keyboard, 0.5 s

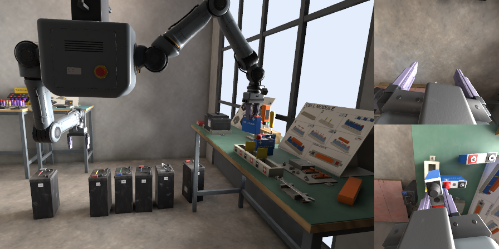R 326 161 1100, 1 100 0, 90 0 43, 32. L -668 423 1364, 0 100 0, 100 0 7, 94. Base. Camera 1175, 1 19 98, 100 -3 0

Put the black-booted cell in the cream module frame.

R> a20 f22 w1 e12 x32
